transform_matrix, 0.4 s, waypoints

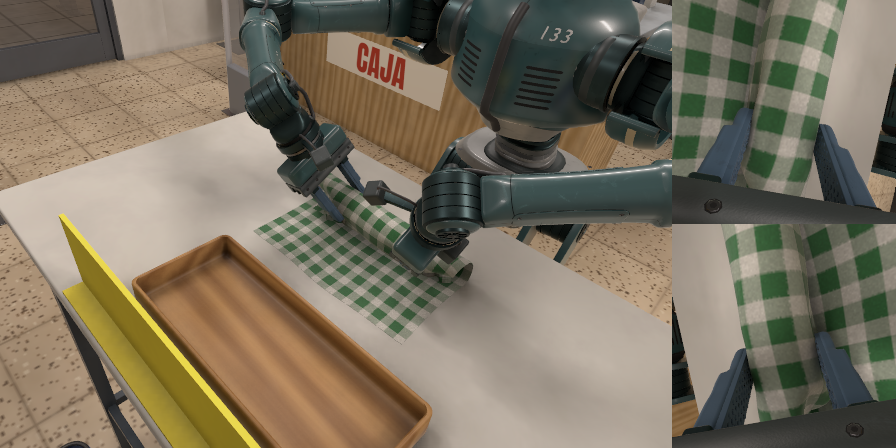R 403 -70 37, -44 38 -82, 88 1 -47, 48. L 401 79 37, -44 -38 -81, -88 0 48, 48. Base. Camera 880 354 498, -57 -53 -62, -72 69 7
right matrix: 0.170 0.883 -0.437 0.403 0.925 0.010 0.381 -0.070 0.341 -0.469 -0.815 0.037; gripper: 0.048
left matrix: 0.184 -0.877 -0.444 0.401 -0.926 -0.004 -0.376 0.079 0.328 0.481 -0.813 0.037; gripper: 0.048
base: 0.000 0.000 0.000

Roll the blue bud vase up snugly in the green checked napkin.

right matrix: 0.178 0.885 -0.431 0.404 0.926 -0.002 0.378 -0.070 0.333 -0.466 -0.820 0.036; gripper: 0.075
left matrix: 0.180 -0.877 -0.445 0.400 -0.927 0.001 -0.376 0.079 0.330 0.480 -0.813 0.035; gripper: 0.038
